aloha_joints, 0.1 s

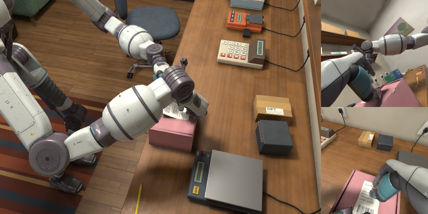R joints 64 24 -40 97 49 -91 51, 713 -23 882, -40 32 -86, 91 5 -41, 4, tips 22 41 154, 24 77 155, 9 54 93. L joints 31 34 -31 111 121 -20 -82, 631 -3 904, 45 -73 -51, -31 41 -86, 31, tips 22 -21 153, 22 -90 155, 9 -54 93. Torso joints 477. Base. Camera 835 -764 1743, -19 63 -75, 96 29 0
[0.547, 0.600, -0.535, 1.933, 2.112, -0.347, -1.435, 0.26, 0.022, -0.021, 0.153, 0.022, -0.090, 0.155, 0.009, -0.054, 0.093, 1.125, 0.425, -0.702, 1.697, 0.848, -1.596, 0.894, 0.04, 0.022, 0.041, 0.154, 0.024, 0.077, 0.155, 0.009, 0.054, 0.093, 0.477, 0.000, 0.000, 0.000]

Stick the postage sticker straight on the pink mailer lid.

[0.549, 0.600, -0.535, 1.932, 2.112, -0.347, -1.434, 0.24, 0.022, -0.024, 0.153, 0.022, -0.091, 0.155, 0.009, -0.054, 0.092, 1.124, 0.424, -0.703, 1.693, 0.847, -1.596, 0.893, 0.06, 0.022, 0.041, 0.154, 0.023, 0.082, 0.156, 0.009, 0.054, 0.093, 0.477, 0.000, 0.000, 0.000]
